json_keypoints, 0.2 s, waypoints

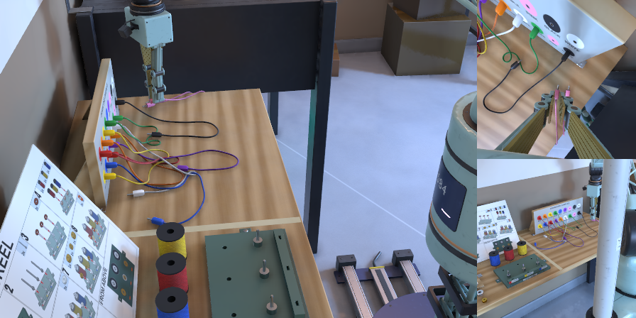R 771 -522 54, 1 0 -100, 48 -88 1, 11. Base. Camera 649 902 766, -6 -83 -56, -100 9 -2
{"arm": {"points": [770.0, -521.6, 174.2, 763.5, -508.3, 54.1, 778.5, -535.3, 54.3]}, "base": [0.0, 0.0, 0.000]}

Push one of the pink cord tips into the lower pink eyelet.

{"arm": {"points": [806.0, -464.0, 214.2, 804.5, -454.8, 94.1, 807.9, -474.6, 94.3]}, "base": [0.1, 0.0, 0.001]}
